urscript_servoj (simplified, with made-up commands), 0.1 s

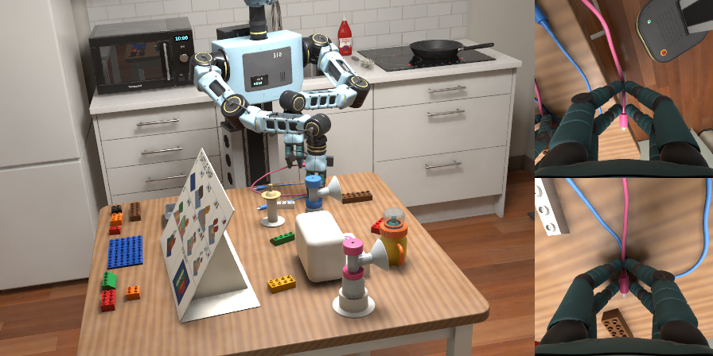R joints 66 1 -56 43 49 -95 -109, 587 -75 23, -3 -5 -100, -80 60 0, 0, tips 19 -9 133, 19 8 133, -19 15 131, -19 -14 131. L joints 64 7 -77 92 -115 99 -136, 403 -51 52, -1 0 -100, -81 58 0, 0, tips 19 7 132, 19 -8 132, -19 -9 131, -19 9 131. Torso joints 711. Base. Camera 2220 -961 880, -84 37 -40, 43 90 -6
right: servoj([1.1489, 0.0142, -0.9853, 0.7485, 0.8472, -1.6603, -1.9070])
right: rq_move(255)
right: set_thumb([0.019, -0.009, 0.133])
right: set_index([0.019, 0.008, 0.133])
right: set_middle([-0.019, 0.015, 0.131])
right: set_ring([-0.019, -0.014, 0.131])
left: servoj([1.1244, 0.1221, -1.3438, 1.6006, -2.0122, 1.7347, -2.3699])
left: rq_move(255)
left: set_thumb([0.019, 0.007, 0.132])
left: set_index([0.019, -0.008, 0.132])
left: set_middle([-0.019, -0.009, 0.131])
left: set_ring([-0.019, 0.009, 0.131])
set_torso([0.711])
set_base([0.000, 0.000, 0.0000])

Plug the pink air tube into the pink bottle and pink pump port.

right: servoj([1.2275, -0.0524, -0.9958, 0.5140, 0.8614, -1.5802, -2.1775])
right: set_thumb([0.019, -0.001, 0.130])
right: set_index([0.019, 0.000, 0.129])
right: set_middle([-0.019, 0.010, 0.129])
right: set_ring([-0.019, -0.007, 0.129])
left: set_thumb([0.019, -0.003, 0.127])
left: set_index([0.019, 0.007, 0.125])
left: set_middle([-0.019, 0.003, 0.126])
left: set_ring([-0.019, -0.002, 0.126])
set_base([0.000, 0.000, 0.0001])
